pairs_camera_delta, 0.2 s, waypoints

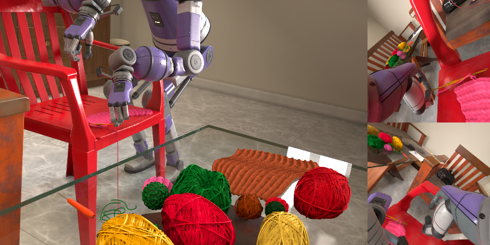R -317 -186 1194, -7 95 31, -39 26 -88, 10, tips 17 29 106, 17 65 108, 7 43 74, -10 40 66. L -199 13 1200, 8 96 27, 2 -27 96, 0, tips 17 -39 106, 20 -50 108, 6 -44 67, -10 -41 60. Camera 836, 8 -95 -31

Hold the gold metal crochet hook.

R: position x=+0 y=+0 z=+0 rotation rx=+0.0 ry=-0.1 rz=+0.0 grip=+1 thumb thumb_x=+0 thumb_y=+0 thumb_z=+1 index index_x=+0 index_y=+0 index_z=+0 middle middle_x=+0 middle_y=+0 middle_z=+0 ring ring_x=+0 ring_y=+0 ring_z=+0 | L: position x=+3 y=-1 z=+18 rotation rx=+2.2 ry=-8.7 rz=-1.8 grip=+1 thumb thumb_x=+2 thumb_y=-3 thumb_z=-1 index index_x=+0 index_y=+3 index_z=-2 middle middle_x=+0 middle_y=+0 middle_z=+0 ring ring_x=+0 ring_y=+0 ring_z=+0
